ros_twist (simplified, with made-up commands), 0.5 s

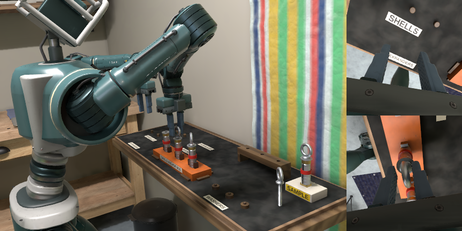R 371 -30 133, 0 0 -100, 100 6 0, 24. L 405 297 144, 1 0 -100, 25 -97 1, 42. Base. Camera -151 -1025 484, 44 86 -25, 88 -48 -8

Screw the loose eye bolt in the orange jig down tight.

right_twist: {linear: {x: 0.000, y: 0.000, z: 0.000}, angular: {x: 0.00, y: 0.00, z: 0.00}}
right_gripper: {position: 0.045}
left_twist: {linear: {x: 0.000, y: 0.000, z: 0.000}, angular: {x: 0.00, y: 0.00, z: 0.00}}
left_gripper: {position: 0.042}
cmd_vel: {linear: {x: 0.000, y: 0.000}, angular: {z: 0.000}}
